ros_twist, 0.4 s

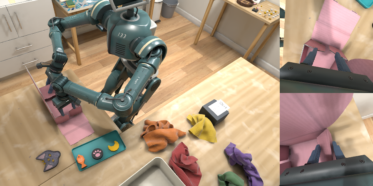R 507 -106 61, 54 9 -84, -2 -99 -12, 40. L 487 105 80, 1 -1 -100, 99 15 1, 59. Base. Camera 639 759 985, -46 -45 -76, -78 62 10

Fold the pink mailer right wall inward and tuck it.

right_twist: {linear: {x: -0.005, y: -0.029, z: -0.046}, angular: {x: -0.29, y: -0.13, z: -0.02}}
right_gripper: {position: 0.023}
left_twist: {linear: {x: 0.000, y: 0.000, z: 0.000}, angular: {x: 0.00, y: 0.00, z: 0.00}}
left_gripper: {position: 0.059}
cmd_vel: {linear: {x: 0.000, y: 0.000}, angular: {z: 0.000}}
